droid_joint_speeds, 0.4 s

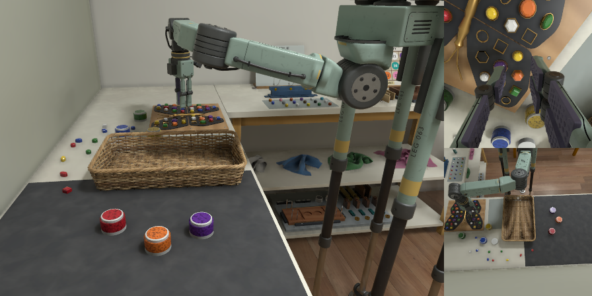R joints 21 104 92 79 76 91 67, 516 -518 99, 0 0 -100, -24 97 0, 31. Torso joints 610. Base. Camera 867 635 437, -37 -84 -40, -92 40 0

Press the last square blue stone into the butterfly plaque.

[0.00, 0.00, 0.00, -0.01, 0.00, 0.00, 0.01, 0.75, 0.000, 0.135, -0.001, -0.168]
